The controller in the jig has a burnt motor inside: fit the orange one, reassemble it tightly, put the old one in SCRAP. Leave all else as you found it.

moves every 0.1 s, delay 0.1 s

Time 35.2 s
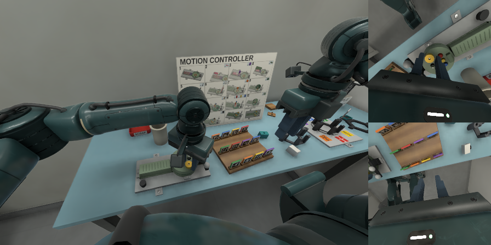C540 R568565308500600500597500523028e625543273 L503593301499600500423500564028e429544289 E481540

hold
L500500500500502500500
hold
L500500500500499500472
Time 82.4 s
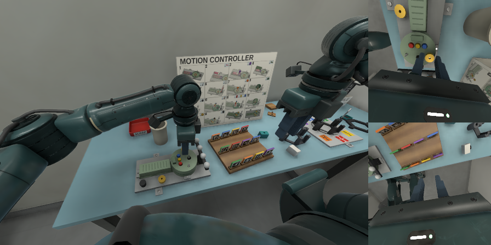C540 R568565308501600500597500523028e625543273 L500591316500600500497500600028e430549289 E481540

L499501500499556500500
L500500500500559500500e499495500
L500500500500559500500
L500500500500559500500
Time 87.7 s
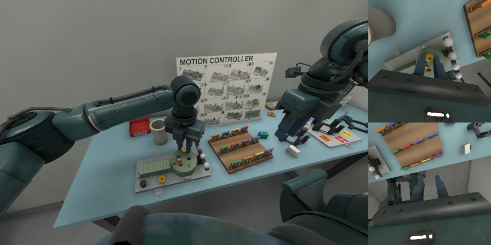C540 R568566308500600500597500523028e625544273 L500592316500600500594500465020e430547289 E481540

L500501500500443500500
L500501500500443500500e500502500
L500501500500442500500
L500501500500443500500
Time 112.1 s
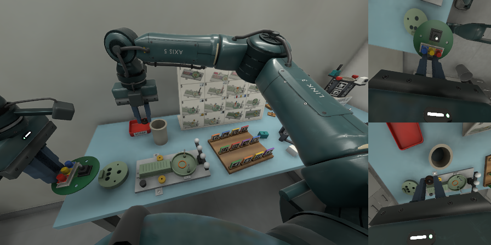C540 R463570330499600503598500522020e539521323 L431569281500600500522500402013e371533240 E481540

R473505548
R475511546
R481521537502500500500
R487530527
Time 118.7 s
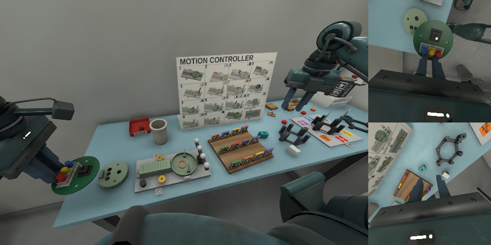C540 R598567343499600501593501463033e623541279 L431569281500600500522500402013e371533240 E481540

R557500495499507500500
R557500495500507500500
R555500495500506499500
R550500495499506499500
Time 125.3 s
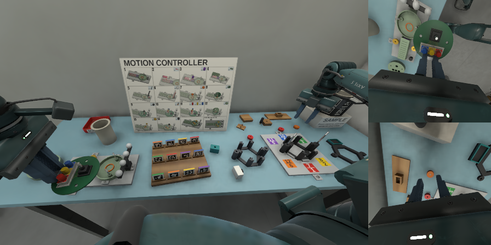C540 R633595361500600500554500416033e619542287 L431569281500600500522500402013e371533240 E481540

R499521498
R499519499
R500516500
R500512500
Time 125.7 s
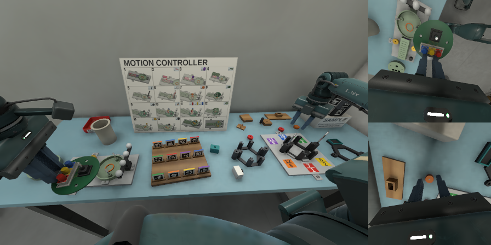C540 R633603360500600500554500416033e620544286 L431569281500600500522500402013e371533240 E481540

R500508500
R500504500
R501504500
hold
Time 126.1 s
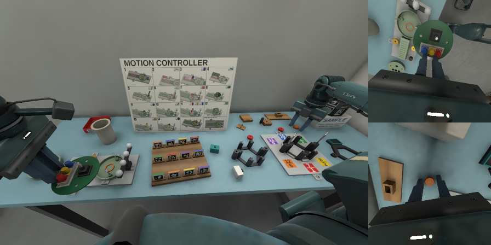C540 R633606361499600500554500416033e620544287 L431569281500600500522500402013e371533240 E481540

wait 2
R501500500
R501496500
R500495500
hold
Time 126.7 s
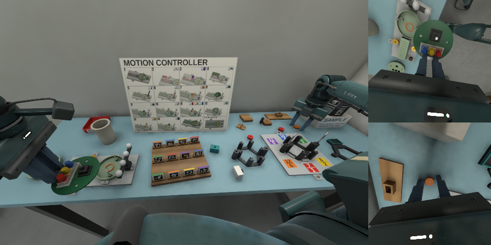C540 R633605360500600500554500416033e619544286 L431569281500600500522500402013e371533240 E481540

R500499500
hold
R500500500500500500479
hold
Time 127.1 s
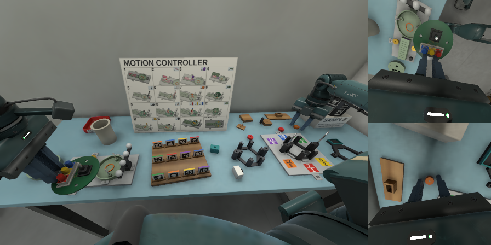C540 R633604360500600500554500416033e619544287 L431569281500600500522500402013e371533240 E481540

hold
hold
hold
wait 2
R500500500500500500504
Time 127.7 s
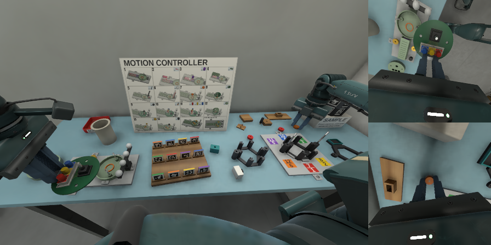C540 R633604360500600500554500416020e619544286 L431569281500600500522500402013e371533240 E481540

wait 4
R500491500 L490500501500501500500
R500481500 L478500503500502500500
R500472500 L465500504500502500500
R499470500 L458499506500503500500
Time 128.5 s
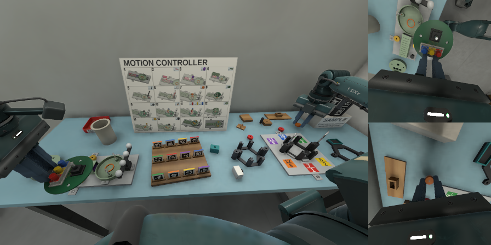C540 R633599360500600500554500416020e620544286 L425569282500600499520499402013e369534237 E481540

R498469500 L455500506500504500500
R494470499500499500500 L454500506500504500500
R484471496500497500500 L453500505500503501500
R473475493500496500500 L453499506500503501500
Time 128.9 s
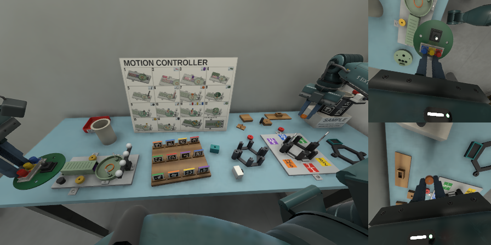C540 R631586360500600500554500416020e620542286 L406569285501600499515499401013e366537226 E481540

R462483490500494500500 L453499506501504500500
R455491488500493500500 L454500506501504500500
R450497486499492500500 L454500506500503501500e499500490
R447499485499492501500 L454500506500503501500e500497496
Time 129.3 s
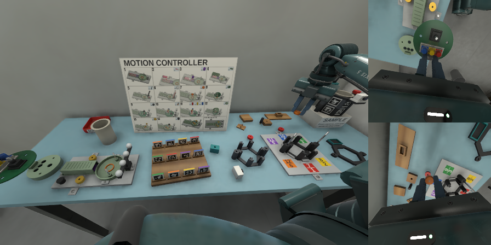C540 R615580355501600501562500421020e621542282 L387569287501600500510500400013e365539220 E481540

R445500485500492501500 L456500506500504501500
R445501485500492501500 L460500505500504500500
R445501485500492501500 L470499504
R444501485499492501500 L482499503
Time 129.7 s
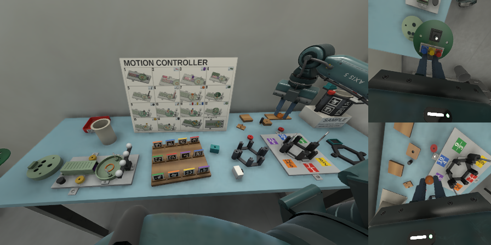C540 R592580349501600500570500429020e622542281 L369569289501600499505499400013e365539218 E481540

R444500485499491501500 L491500502501501501500
R444500485500491501500e491494517 L496500501e501500499
R445500485500492501500e489493518 L498500501
R445500485500492501500e485491523
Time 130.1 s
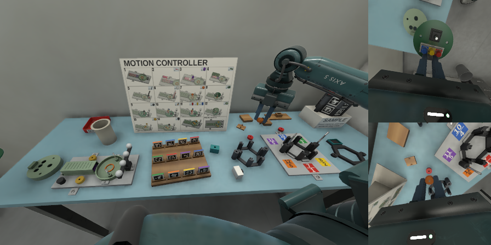C540 R569580342500600500579500438020e619542287 L365569290500600500504500400013e365539219 E481540

R445501485500491501500
R445500485500491500500 L500499500
R446500485499492500500
R445500485500492501500
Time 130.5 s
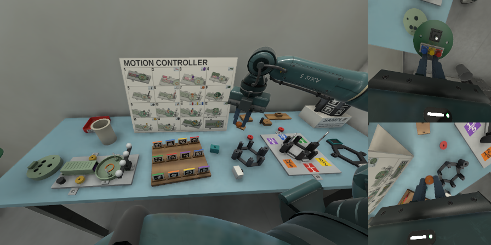C540 R547580336501600500586500448020e612538297 L365569290500600500504500400013e365539219 E481540

R445500485500492501500
R446500485500492501500e464491530
R446500485500492500500e460489529
R446499485500491500500
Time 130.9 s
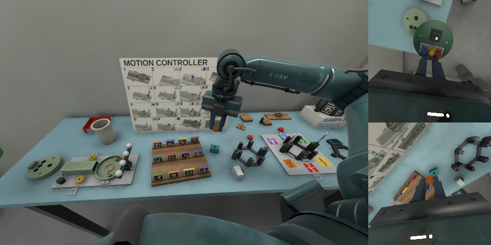C540 R524580329500600500591500459020e599535310 L365569290500600500504500400013e365539219 E481540

R445499485500491501500
R445500485500492501500
R445500485500492501500
R446500485500492500500
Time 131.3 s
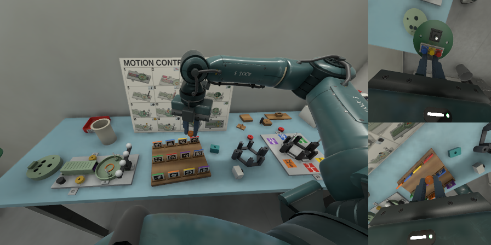C540 R501580323500600500595500470020e579532321 L365569290500600500504500400013e365539219 E481540

R446500485500492500500e446493510
R445500485500491501500
R446500485500491501500
R445500485500492501500
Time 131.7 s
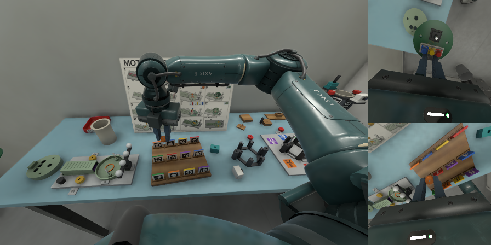C540 R479580317500600500598500482020e556529326 L365569290500600500504500400013e365539219 E481540

R445500485500492501500
R446500485501492501500
R447501485501492500500
R448503486500492500500
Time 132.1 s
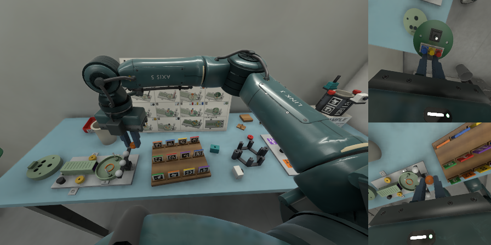C540 R456580310500600500600500494020e533529324 L365569290500600500504500400013e365539219 E481540

R452509488500492501500
R459517490501493501500
R472526493
R485530496500498500500
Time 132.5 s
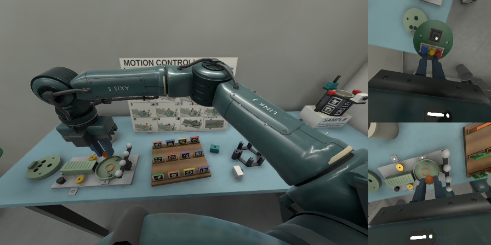C540 R437585304500600500600500504020e513532316 L365569290500600500504500400013e365539219 E481540

R495526499
R499517501
R501510501
R501505500
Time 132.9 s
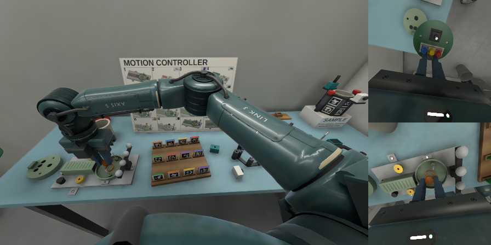C540 R434594304500600500600500505020e509537315 L365569290500600500504500400013e365539219 E481540

R500502500
hold
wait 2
R500505499
R500509499
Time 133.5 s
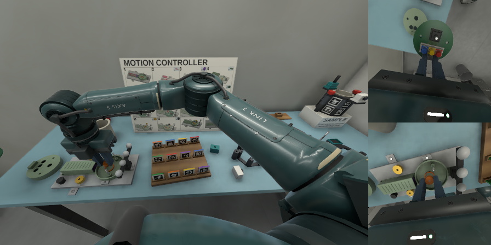C540 R434595304500600500600500505020e509538315 L365569290500600500504500400013e365539219 E481540

R500511499
R500509500
R500507500
R500506500
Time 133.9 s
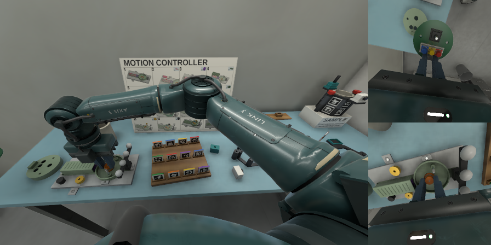C540 R434599304500600500600500505020e509540315 L365569290500600500504500400013e365539219 E481540

R500504500
R500502500
R500502500
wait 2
R500502500500500500513
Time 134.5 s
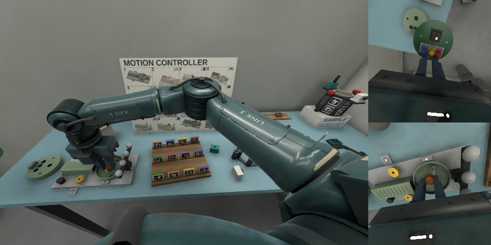C540 R434600304500600500600500505020e509541315 L365569290500600500504500400013e365539219 E481540

hold
hold
hold
hold
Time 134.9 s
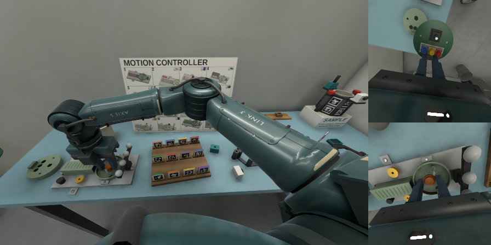C540 R434601304500600500600500505033e509541315 L365569290500600500504500400013e365539219 E481540

hold
R500490500
R500478500 L502500500
R501465500 L510501502
R503458499 L520502505
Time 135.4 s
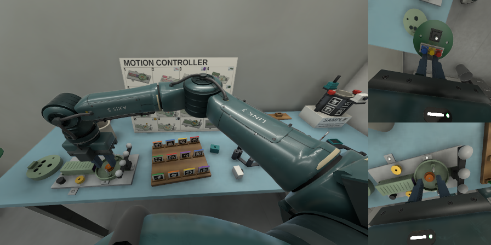C540 R434595304500600500600500505033e509539315 L366569290500600500504500400013e365539219 E481540

R509454498 L535504508
R517456497 L546506510e502496514
R528465496 L552507512
R536477495 L553506512
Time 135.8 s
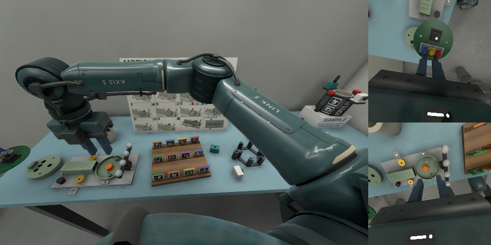C540 R440577303500600500600500505033e513529316 L381571294499600500504500400013e366539222 E481540

R543486493 L554507512
R548490492e542491514 L554507513
R552493491 L553506513
R554493491499500500500 L553507512
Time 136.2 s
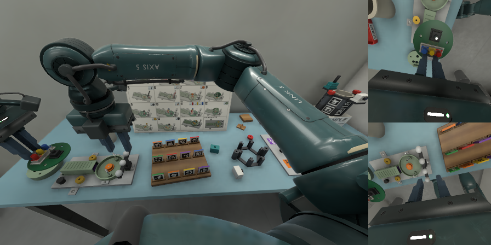C540 R458571300500600500600500505033e527525321 L403574299500600500504500400013e368539233 E481540

R554492491 L551510511
R555492491 L547513510e513500530
R554492490 L536519508
R554493491 L525523506
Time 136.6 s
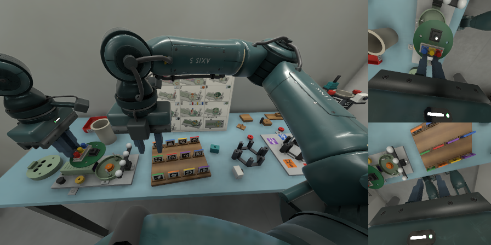C540 R481568296499600500600501505033e548523325 L424578303500600500504500400013e373538247 E481540

R550493492 L512521503
R545494492e543498493 L504515501
R531495494 L500508500
R518497497 L499504500
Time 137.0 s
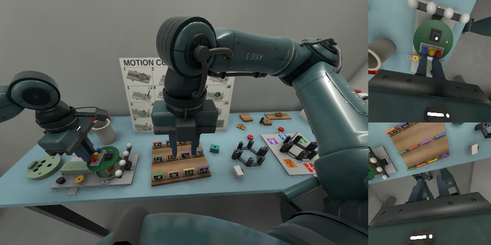C540 R500565293499600500600501505033e567524323 L428586304500600500504500400013e375542251 E481540

R509499499 L499502500
R505500499
L500500500
hold
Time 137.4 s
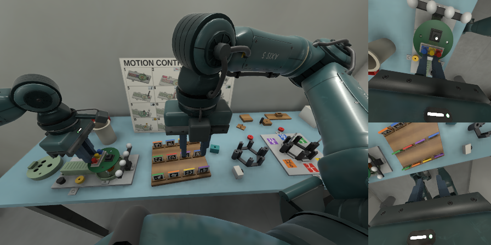C540 R504565292500600500600500505033e572524322 L428587304500600500504500400013e375542251 E481540

R500500500
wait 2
L501505501
L501509501
L500511501
L500508501
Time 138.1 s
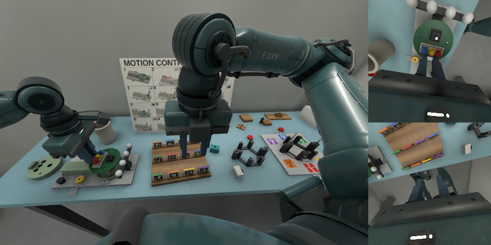C540 R504565292500600500600500505033e572524322 L428589304500600500504500400013e375543251 E481540

hold
L500501500
hold
hold
L500505500
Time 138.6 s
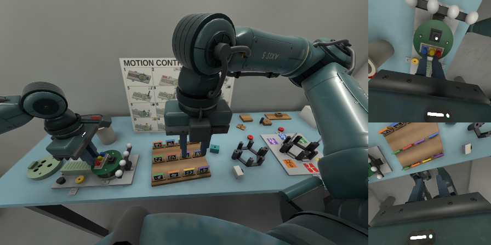C540 R504565292500600500600500505033e572524322 L428591304500600500504500400013e375544251 E481540

L500510500
L500513500
L500512500
L500511500
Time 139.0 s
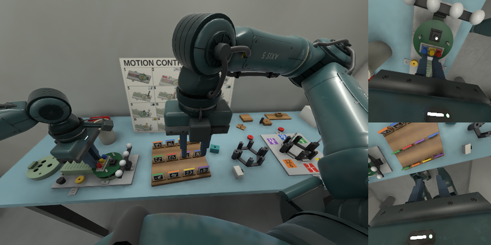C540 R504565292500600500600500505033e572524322 L428595304500600500504500400013e375546251 E481540

L500509500
L500506500
L500503500
hold
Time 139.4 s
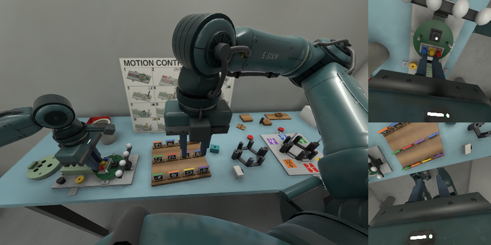C540 R504565292500600500600500505033e572524322 L428598304500600500504500400013e375547251 E481540

hold
hold
L500503500500500500514
hold
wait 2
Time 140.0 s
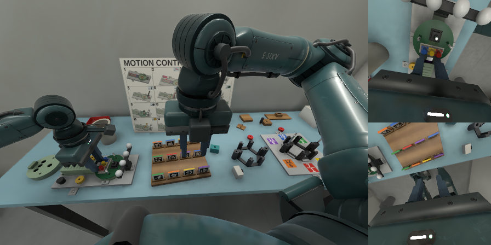C540 R504565292500600500600500505033e572524322 L428598304500600500504500400027e375547251 E481540

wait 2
L500493500
L500485500
L500480500
L500481500
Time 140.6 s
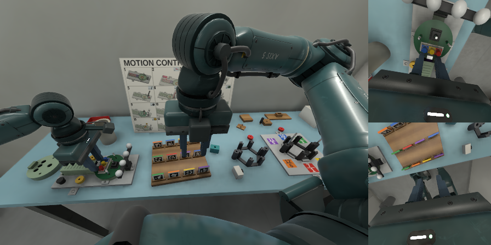C540 R504565292500600500600500505033e572524322 L428596304500600500504500400027e375546251 E481540

L500488500
hold
hold
hold
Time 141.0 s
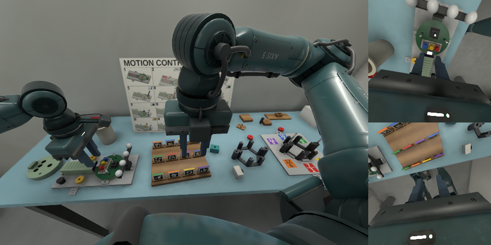C540 R504565292500600500600500505033e572524322 L428591304500600500504500400027e375544251 E481540

L498492500500500500540
L493483500500500500540
L480477501500500500540
L466479501500500500540e491489482
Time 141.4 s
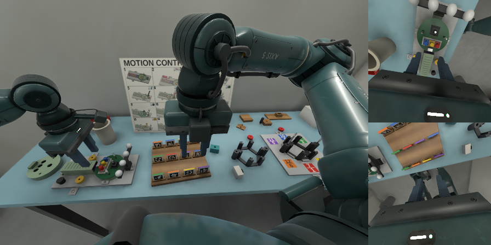C540 R504565292500600500600500505033e572524322 L426586304500600500504500400047e375543251 E481540

L455487502500500500540
L450495502500499500540
L448500502500499500535
L448502502
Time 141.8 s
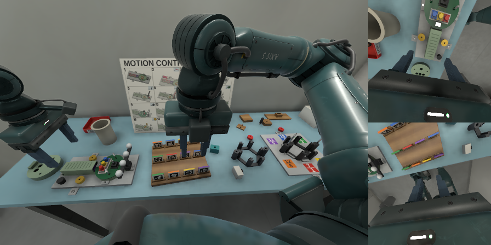C540 R504565292500600500600500505033e572524322 L408582305501600500505500400083e371541242 E481540

L449504502
L451507502
L456514501
L465522501
